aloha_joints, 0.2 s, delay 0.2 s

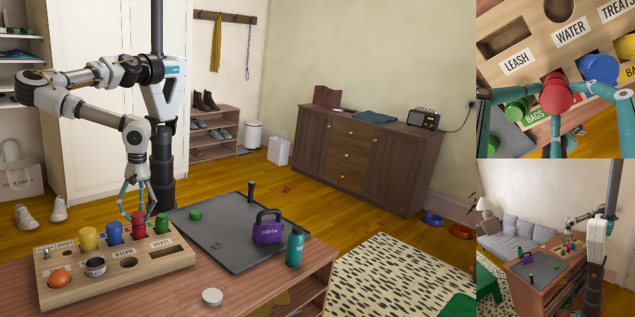R joints 51 85 -73 126 74 -74 -151, 394 -433 119, 0 0 -100, -97 -23 0, 46, tips 0 -28 199, 25 15 199, -26 16 199. Torso joints 441. Base. Camera 1262 -1061 738, -56 75 -35, 78 62 8
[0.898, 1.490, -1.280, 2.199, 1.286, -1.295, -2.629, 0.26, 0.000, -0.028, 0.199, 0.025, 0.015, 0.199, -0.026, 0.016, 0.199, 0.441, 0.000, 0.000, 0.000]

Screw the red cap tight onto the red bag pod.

[0.879, 1.480, -1.293, 2.186, 1.263, -1.271, -2.625, 0.18, 0.000, -0.012, 0.194, 0.004, 0.002, 0.192, -0.005, 0.003, 0.193, 0.441, 0.000, 0.000, 0.000]
